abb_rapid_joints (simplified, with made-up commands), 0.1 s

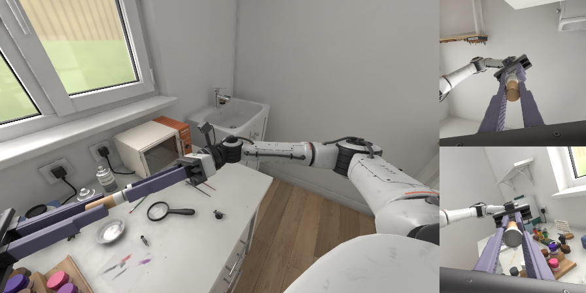R joints 61 58 -71 107 -14 44 -63, 430 -34 317, 0 100 0, 87 0 -50, 35. L joints 71 59 -85 107 -4 41 83, 429 27 317, 1 -100 0, 100 1 -8, 22. Torso joints 333. Base. Head -35 34. Camera 143 -51 581, 68 -47 -56, -57 -82 0
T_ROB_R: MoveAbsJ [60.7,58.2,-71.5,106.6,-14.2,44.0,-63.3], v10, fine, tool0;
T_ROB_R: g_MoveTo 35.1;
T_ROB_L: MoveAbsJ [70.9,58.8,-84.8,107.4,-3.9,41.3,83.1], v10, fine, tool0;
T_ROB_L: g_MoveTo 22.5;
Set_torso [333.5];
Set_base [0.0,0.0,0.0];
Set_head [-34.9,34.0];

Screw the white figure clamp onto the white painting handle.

T_ROB_R: MoveAbsJ [63.6,58.7,-75.2,106.5,-11.5,43.7,-48.4], v150, fine, tool0;
T_ROB_R: g_MoveTo 0.0;
T_ROB_L: MoveAbsJ [67.0,58.5,-80.1,107.2,-7.3,41.7,68.8], v200, fine, tool0;
T_ROB_L: g_MoveTo 0.0;
